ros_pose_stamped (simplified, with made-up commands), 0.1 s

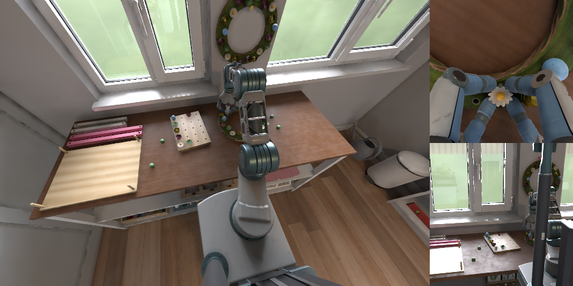R 701 -82 822, 1 0 -100, 26 97 1, 26, tips 0 -23 155, 21 0 156, 0 22 156, -24 0 156. Base. Camera 7 148 1490, 56 -12 -82, -21 -98 0
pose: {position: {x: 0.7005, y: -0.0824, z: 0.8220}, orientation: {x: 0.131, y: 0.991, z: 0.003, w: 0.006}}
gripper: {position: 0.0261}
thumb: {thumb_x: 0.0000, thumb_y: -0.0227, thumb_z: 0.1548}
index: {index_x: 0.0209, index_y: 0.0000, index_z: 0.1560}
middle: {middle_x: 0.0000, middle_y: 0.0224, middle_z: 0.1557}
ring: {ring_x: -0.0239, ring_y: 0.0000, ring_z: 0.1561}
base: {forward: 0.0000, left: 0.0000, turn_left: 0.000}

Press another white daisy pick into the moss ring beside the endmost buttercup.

pose: {position: {x: 0.7004, y: -0.0824, z: 0.8180}, orientation: {x: 0.131, y: 0.991, z: 0.002, w: 0.000}}
gripper: {position: 0.0113}
thumb: {thumb_x: 0.0000, thumb_y: -0.0048, thumb_z: 0.1453}
index: {index_x: -0.0111, index_y: 0.0000, index_z: 0.1356}
middle: {middle_x: 0.0000, middle_y: -0.0092, middle_z: 0.1370}
ring: {ring_x: 0.0090, ring_y: 0.0000, ring_z: 0.1370}
base: {forward: 0.0001, left: 0.0000, turn_left: 0.000}
